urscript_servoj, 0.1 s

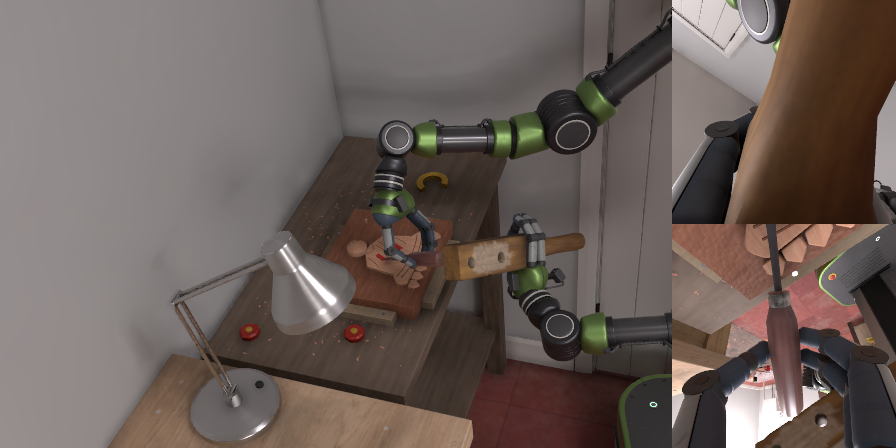R joints -11 47 54 45 -79 159, 679 38 135, -38 39 -84, -72 -69 0, 22, tips 0 -19 145, 12 20 145, -12 20 146. L joints -2 -6 91 104 -61 -126, 478 19 200, 8 -70 71, 63 -51 -58, 0, tips 0 1 142, 12 -2 144, -12 -7 142. Torso joints 607. Base. Camera 517 1301 1275, 19 -76 -63, -98 -11 -16
servoj([-0.1902, 0.8118, 0.9440, 0.7912, -1.3796, 2.7829]) # right
rq_move(211) # right
set_thumb([0.000, -0.019, 0.145]) # right
set_index([0.012, 0.020, 0.145]) # right
set_middle([-0.012, 0.020, 0.146]) # right
servoj([-0.0307, -0.1131, 1.5928, 1.8219, -1.0710, -2.1951]) # left
rq_move(255) # left
set_thumb([0.000, 0.001, 0.142]) # left
set_index([0.012, -0.002, 0.144]) # left
set_middle([-0.012, -0.007, 0.142]) # left
set_torso([0.607])
set_base([0.000, 0.000, 0.0000])

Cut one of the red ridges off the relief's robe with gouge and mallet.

servoj([-0.1896, 0.8165, 0.9341, 0.7935, -1.3766, 2.7792]) # right
rq_move(241) # right
set_thumb([0.000, 0.005, 0.134]) # right
set_index([0.012, -0.001, 0.137]) # right
set_middle([-0.012, 0.001, 0.138]) # right
servoj([-0.0649, 0.0758, 1.3441, 1.7031, -1.3251, -1.9193]) # left
set_thumb([0.000, -0.017, 0.129]) # left
set_index([0.012, 0.014, 0.136]) # left
set_middle([-0.012, -0.001, 0.139]) # left
set_base([0.000, 0.000, -0.0001])
